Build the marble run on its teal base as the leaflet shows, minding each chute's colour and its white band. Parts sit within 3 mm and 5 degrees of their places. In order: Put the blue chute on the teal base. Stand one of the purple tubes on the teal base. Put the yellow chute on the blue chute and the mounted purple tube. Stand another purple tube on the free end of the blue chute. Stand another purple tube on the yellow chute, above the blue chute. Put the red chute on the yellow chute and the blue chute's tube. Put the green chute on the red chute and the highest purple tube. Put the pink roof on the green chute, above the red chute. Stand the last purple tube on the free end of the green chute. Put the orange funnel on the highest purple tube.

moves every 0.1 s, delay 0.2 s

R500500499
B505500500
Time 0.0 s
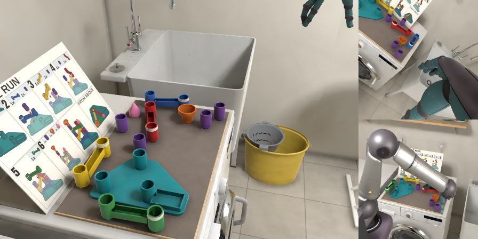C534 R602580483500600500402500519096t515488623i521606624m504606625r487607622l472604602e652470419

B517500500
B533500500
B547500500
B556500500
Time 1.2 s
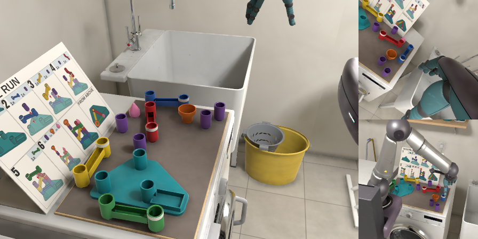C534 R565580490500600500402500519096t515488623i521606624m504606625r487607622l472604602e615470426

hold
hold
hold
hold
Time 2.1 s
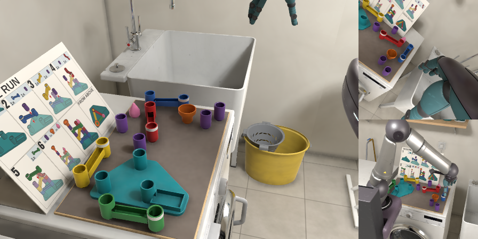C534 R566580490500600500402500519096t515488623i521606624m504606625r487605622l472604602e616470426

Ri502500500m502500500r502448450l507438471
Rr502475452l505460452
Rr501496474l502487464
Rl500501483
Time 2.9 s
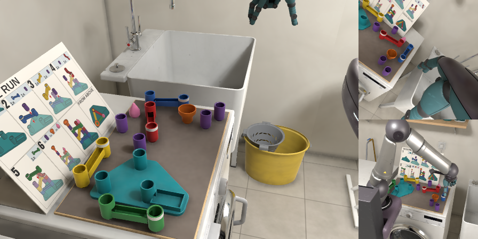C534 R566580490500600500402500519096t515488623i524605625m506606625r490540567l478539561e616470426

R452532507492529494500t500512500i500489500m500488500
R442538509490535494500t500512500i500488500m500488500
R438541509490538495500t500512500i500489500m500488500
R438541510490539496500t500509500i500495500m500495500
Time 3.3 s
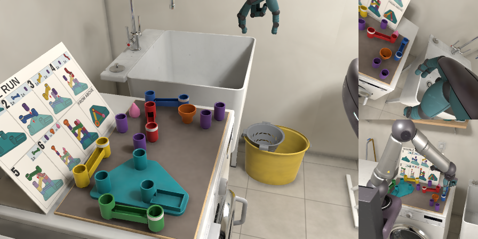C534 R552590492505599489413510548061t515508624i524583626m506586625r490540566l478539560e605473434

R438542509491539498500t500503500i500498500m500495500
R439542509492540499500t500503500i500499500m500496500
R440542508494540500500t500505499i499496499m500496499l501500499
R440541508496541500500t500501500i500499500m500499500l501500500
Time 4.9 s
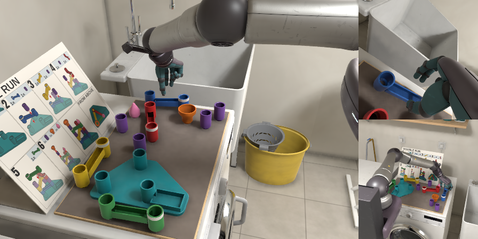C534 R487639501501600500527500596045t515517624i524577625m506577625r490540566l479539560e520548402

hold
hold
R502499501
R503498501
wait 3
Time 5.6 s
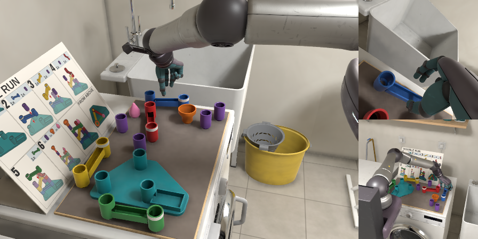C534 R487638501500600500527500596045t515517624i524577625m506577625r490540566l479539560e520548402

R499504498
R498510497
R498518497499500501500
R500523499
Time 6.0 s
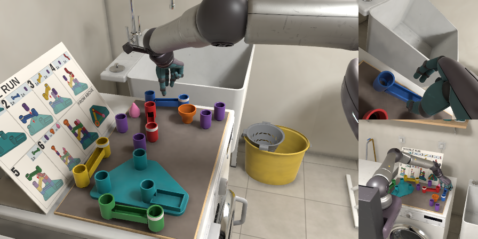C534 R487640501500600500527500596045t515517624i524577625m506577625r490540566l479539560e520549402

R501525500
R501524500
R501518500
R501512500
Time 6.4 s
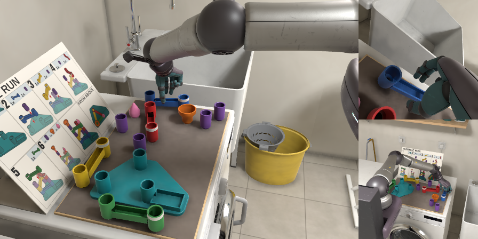C534 R487648500500600499527501596045t515517624i524577625m506577625r490540566l479539560e520554404

hold
hold
hold
Rt500505500i500495500m500495500
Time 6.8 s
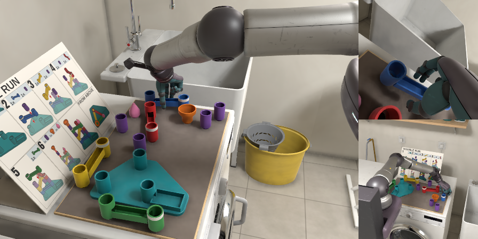C534 R487651500499600499527501596045t515517624i524577625m506577625r490540566l479539560e520557405

hold
Rt500505500i500495500m500495500
Rt500505500i500495500m500495500
Rt500504500i500495500m500495500
Rt500504500i500495500m500495500
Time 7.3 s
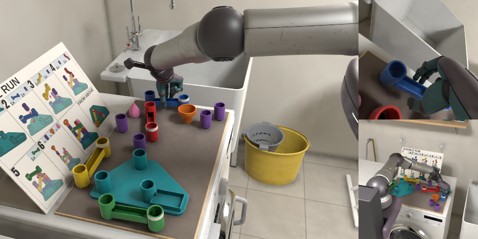C534 R487651500500600499527501596035t515522625i524571625m506572625r490540566l479539560e520557405

Rt500505500i500495500m500495500
Rt500505500i500495500m500495500
Rt500505500i500494500m500495500
Rt500504499i500498499m500498499
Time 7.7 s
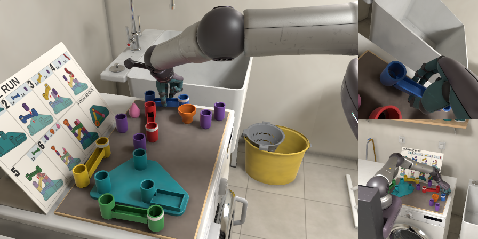C534 R487651500500600499527501596024t515527625i524565626m506566626r490540566l479539560e520557405

Rt501511497i499495498m500495498r500501498l500500498
Rt501518494i498493497m500493496r500500497
Rt501519494i498491497m500492496r500500497l501500497
Rt501519494i499490497m500490496r500500497
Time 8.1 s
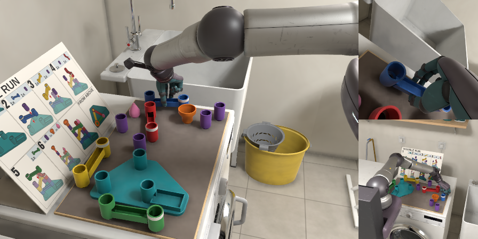C534 R487651500500600499527501596021t515528625i524564625m506564626r490540565l479539558e520557405

Rr500500497l501501498
Rr500500497l500500498
Rr500500497l500500498
hold
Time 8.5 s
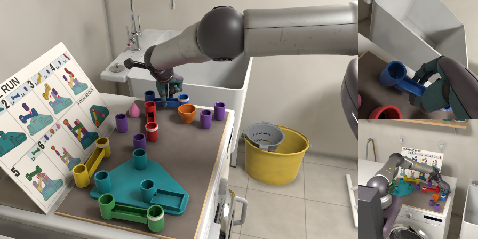C534 R487651500500600499527501596020t515529624i524564625m507564625r490540561l479540556e520557405

R501497500t502518494r500501497l500501498
R501483500e499494495
R500466498500499500500e498479490
R498448489501491500500r500501499l500501498
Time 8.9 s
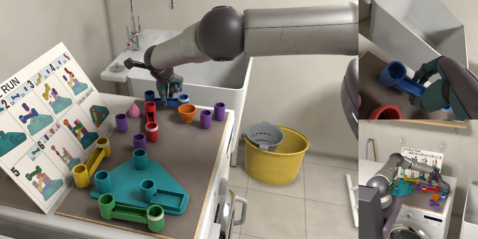C534 R487651500500600499527501596020t515529624i524564625m507564625r490540558l479540553e520557405

R495442476500480500500
R492450462500467500500
R491466453500458500500r499501499
R490483448500453500500
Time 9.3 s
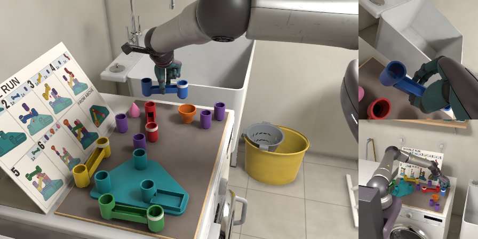C534 R485632494499600500507501600020t515529624i524564625m507564625r490541557l478541551e520537397

R489493446500452500500
R489498445500451500500
R488499445500451500500
R487498445500451500500
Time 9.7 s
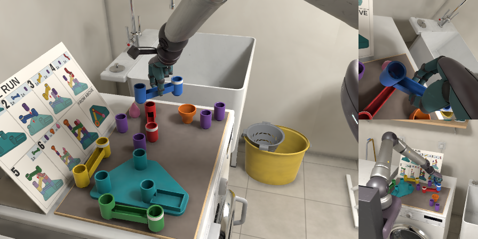C534 R481628475500600499453501588020t515529624i524564625m507564625r490542556l478541551e529512402

R486498446500451501500
R486498446499451501500
R487498446499451501500
R487499446499451501500
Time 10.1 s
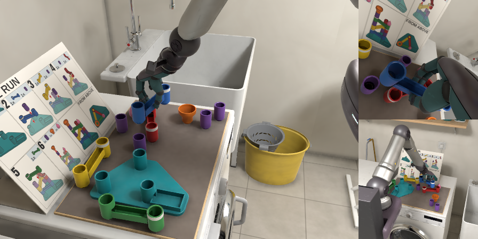C534 R477628458501600500415501553020t515529624i524564625m507564625r490542556l478541551e539502419

R488500446499451500500
R488500447499451500500
R488500448499451500500
R488500449499452500500
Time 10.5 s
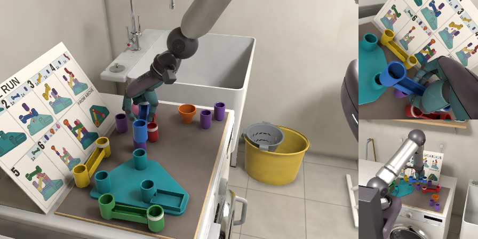C534 R471628436501600501401501489020t515529624i524564625m507564625r490542556l478541551e553507447

R488500449499452500500
R489501448499452500500
R489502448499452500500
R490503450499455500500
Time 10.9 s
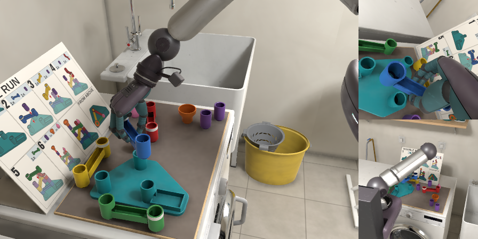C534 R466628418500600501423501436020t515529624i524564625m507564625r490542556l478541551e555526460

R491504454499459499500
R494511465499469499500t503519494m499490496r500501500
R496516477500480500500
R499515489500490500500
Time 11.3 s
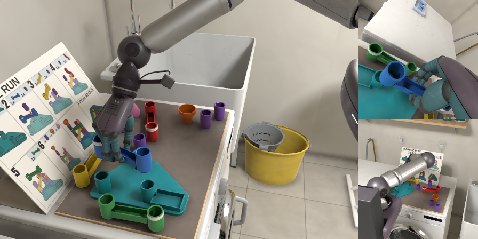C534 R463629404500600501459501409020t515529624i524564625m507564625r490542556l478541551e548539458

hold
hold
hold
R502502500
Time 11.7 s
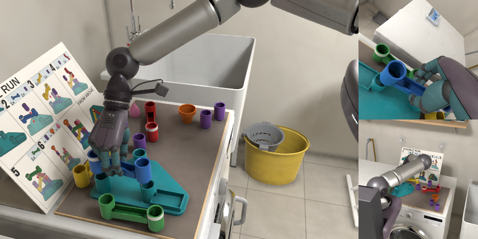C534 R462633399501600501472501404020t516529624i524564625m506564625r490543556l478541551e543546454

R504505500501499500500
R505506499502498500500
R505506499
R503505499501498500500
R502505500
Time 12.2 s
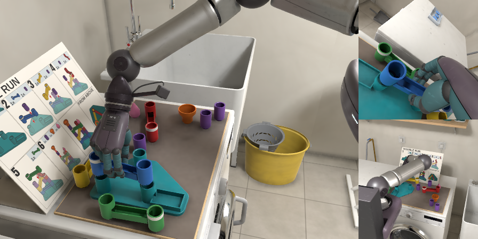C534 R463635399501600502473502404020t516529624i524564625m506564625r490543556l478541551e542547453

R501505500
R501506500
R501506500
R501506500
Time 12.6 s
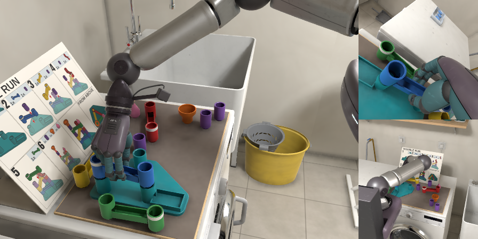C534 R463637399501600502474502403020t516529624i524564625m506564625r490543556l478541551e542547453

Rt501519494
hold
hold
Rt500509498i499495499m500495499
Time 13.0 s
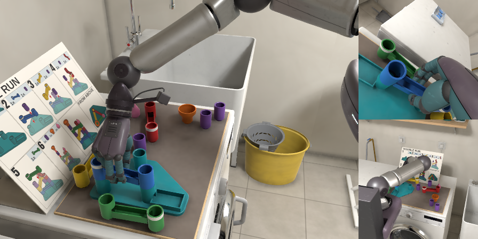C534 R463639399501600502474502403020t516529624i524564625m506564625r490543556l478541551e542549453

Rt501500500i500499500m500499500
R501499500t500498500i500502500m500502500
R502496500t500496500i500504500m500504500
R502483501t499490500i500511500m500512500r500499502l500499501
R505469504t499485500i500516500m500516500r500498504l501497503
R514460517t499488500r500499503l501498505
R526461533t500494500r500499506
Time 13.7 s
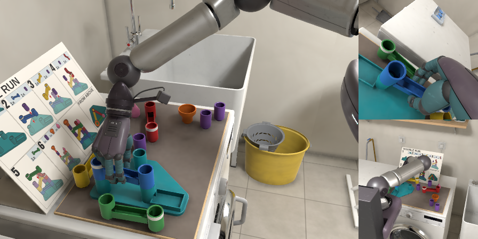C534 R463638399501600502474503403031t516523624i524569626m507569626r490543556l478541551e542548453

R537475548499499500500l500500502e541482534
R543491556r500499505l500501503e545494536
R546505559499498500500i499500500r500500502e547504535
R546512560r500500502l500500502
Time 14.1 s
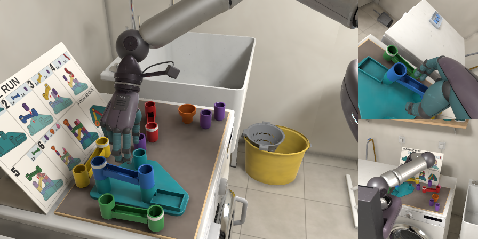C534 R472625411500600502475502403055t515512624i524582625m507582625r490541563l478539556e555538464

R546514559500498500500t499500500l500500501
R546514559500498500500l500500501
R546514559499498500500l501500501
R546514559e543510517
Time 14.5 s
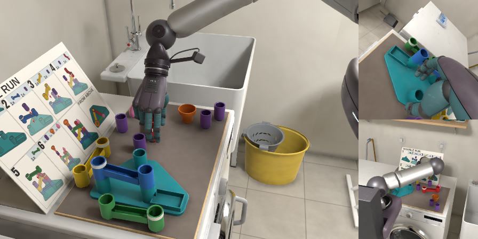C534 R488629432500600501477501403055t515512624i523582625m507582625r490540566l478540558e572540474

R546515559499498500500e541511514
R545514558e538511511
R542513555e534512509
R538511549500499499500
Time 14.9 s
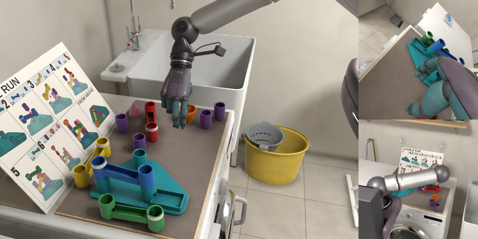C534 R502633450499600500478500402055t515512624i523582625m507582625r490540566l479539559e583542478

R531509538
R523507528
R513504515
R506501506
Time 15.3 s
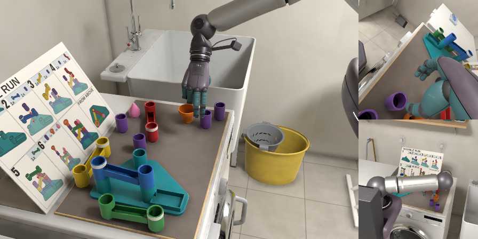C534 R517638469500600500480500402055t515512624i523582625m507582625r490540566l479539559e595546481

hold
hold
hold
hold
hold
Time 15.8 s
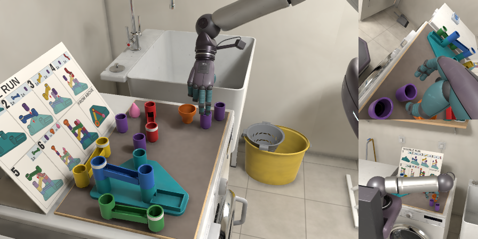C534 R519639472500600500480500402055t515512624i523582625m507582625r490540566l479539559e596546481

R500499497
hold
hold
hold
hold
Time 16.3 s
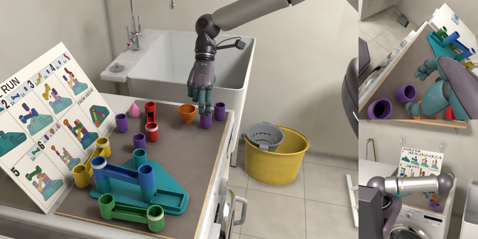C534 R518639471500600500480500402055t515512624i523582625m507582625r490540566l479539559e596546481

R501506500500499500500t500505500i500495500m500495500
R502514501
R502520500t500505500i500495500m500495500
R501521500t500504500i500495500m500495500
R501517499t500504500i500495500m500495500
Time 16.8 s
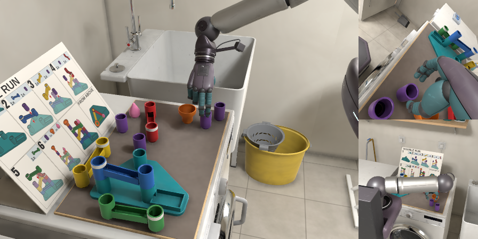C534 R519642472500600500481500402047t515516625i523578625m507577625r490540566l479539559e595548481

R501513499t500504500i500495500m500495500
R501507499t500504500i500495500m500495500
Rt500505500i500495500m500495500
Rt500505500i500495500m500495500
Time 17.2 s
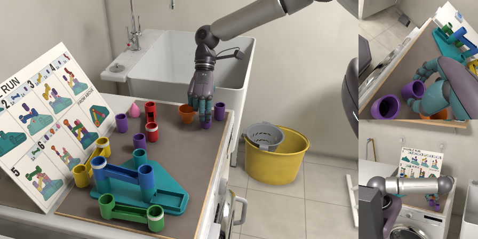C534 R519648472500600500481500402035t515521625i523571625m507571625r490540566l479539559e594552481

Rt500500499i500495500m500499500
Rt500506499i500498500m500497499
Rt501517496i499494498m499493497r500500497l500500498
Rt503527492i499490496m499488495
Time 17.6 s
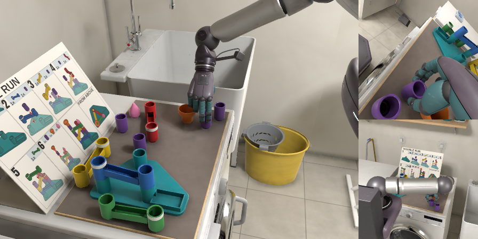C534 R519648472500600500481500402031t515521624i524567626m507568626r490540566l479539559e594552481

Rt503528491i499487496m499487495r500500497l501500497
Rm500487495r500500497
R500497499t502526492i498486496m500486495r500500497l501501498
R500485498r500500497l500500498
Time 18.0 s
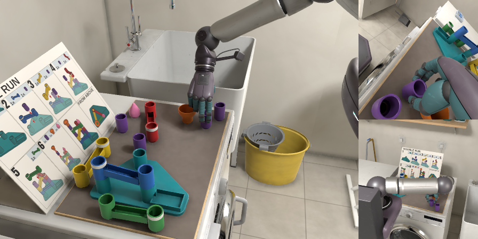C534 R519648472500600500481500402027t515525624i524567625m506567625r490540563l479540556e594552481

R497470495500502501500r500500497l500500498e508484501
R489456486501509501500e509474501
R478450476500517500500i498487496r500501497l500501498
R466456463500526500500
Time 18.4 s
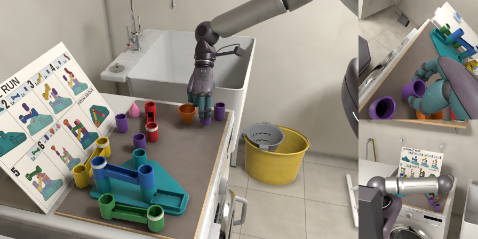C534 R517640471499600500478500402027t515525624i524567625m506567625r490540559l479540554e596547481

R457466455500532500500
R451477449500536500500r500501499l500501499
R450483447500538500500
R449486446499539501500
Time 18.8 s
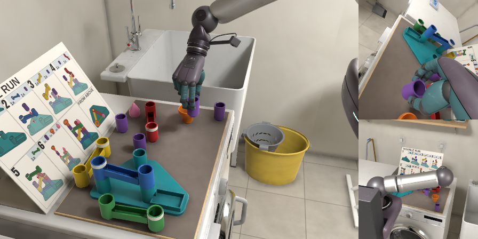C534 R504627457500600501446501416027t515525624i524567625m506567625r490541557l478541552e593535479

R449487446500539501500r499501499l500500499
R449488446500539501500
R450491447500537501500
R456501453500533501500
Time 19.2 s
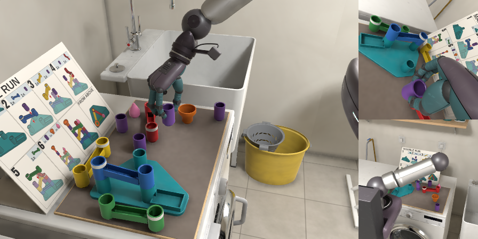C534 R488624441501600500417501444027t515525624i524567625m506567625r490542556l478542551e582523473

R464513463500527502500
R477521478501518502500
R488523490501510501500
R496517497
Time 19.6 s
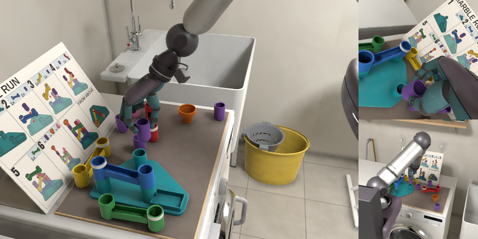C534 R472626425500600499402500481027t515525624i524567625m506567625r490542556l478542551e552505445

hold
hold
hold
hold
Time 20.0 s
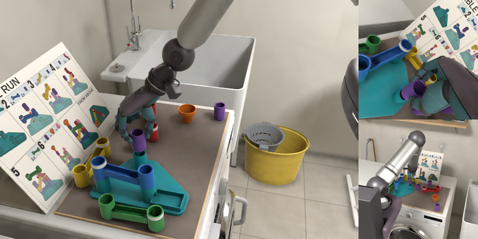C534 R471631424500600500401500484027t515525624i524567625m506567625r490542556l478542551e548507442

hold
hold
R501500501
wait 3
R501502500501500501500
R501506501
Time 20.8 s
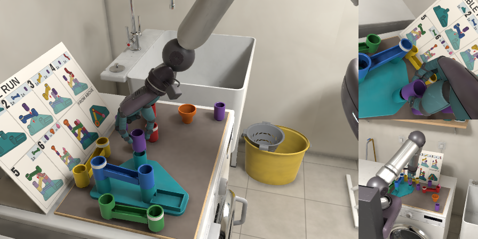C534 R471631424500600500401500484027t515525624i524567625m506567625r490542556l478542551e548507442

R501508500
R501509500
R501508500
R501508500
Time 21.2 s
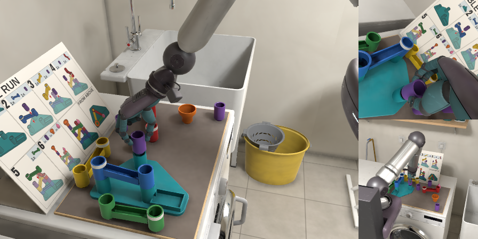C534 R471633424499600500401499484027t515525624i524567625m506567625r490542556l478542551e547508442

R501508500
R501508500
R502507500
R502507500
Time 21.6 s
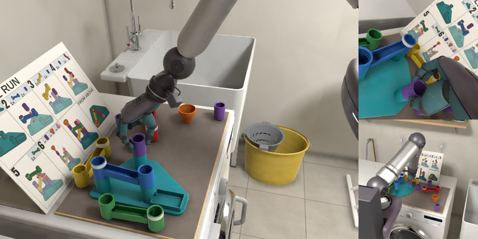C534 R471636424499600501401499484027t515525624i524566625m506567625r490542556l478542551e545510442

R502504500
R502501500
hold
R502501500
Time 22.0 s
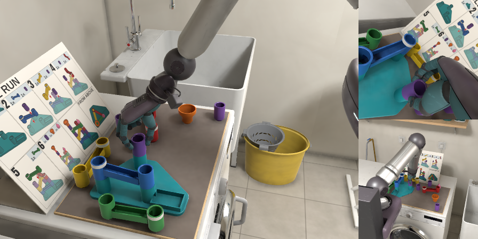C534 R470636424499600501401499484027t515524624i524566625m506567625r490542556l478542551e545511442

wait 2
R501501500t501514497i498493498m500494498
R501500500t500499500i500499500m500499500
Rt500498500i500502500m500502500
R502499500t500497500i500504500m500504500
Rt500493500i500509500m500509500r500499502l500499501
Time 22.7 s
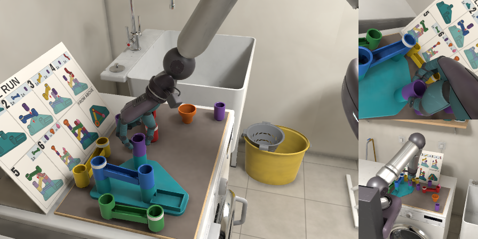C534 R470636424499600501401499484030t515522624i524567625m506567625r490542556l478542551e545511442

R502495500i500509500m500509500r501497503l501497503
R501485500t500497500i500505500m500505500r500499506l501498505
R500472500r500499504
R495458500500503500500r500500503
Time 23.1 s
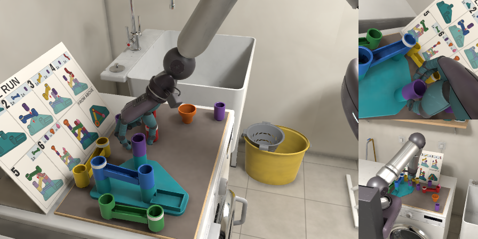C534 R471635425499600501401499484045t515516624i524576625m506577625r490540558l478539553e546510442

R488452499500506500500r500500502l500501503
R471470499500513500500r500500502
R456497499500520500500r500500502l500500502
R446523499500523500500r500500502l500500501
